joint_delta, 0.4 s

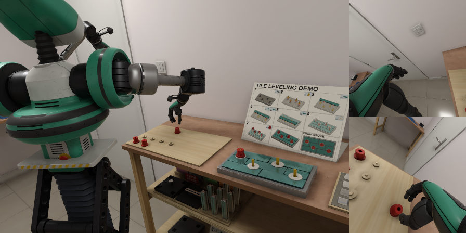R joints 69 53 -85 72 -72 43 136, 563 -265 930, -1 1 -100, 65 76 0, 37, tips 15 21 124, 24 73 125, 7 73 125, -10 40 66, -22 39 59. L joints 85 19 -49 87 47 -107 47, 549 61 1294, 0 0 -100, -100 0 0, 96, tips 15 12 123, 21 -106 124, 4 -106 125, -13 -107 122, -28 -104 102. Torso joints 375. Base. Camera -705 -555 1412, 92 21 -33, 18 -97 -13

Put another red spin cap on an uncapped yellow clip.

R489494501490503490489501t500500500i500500500r500500500l500500500 L500500500499500500500500 B500500500
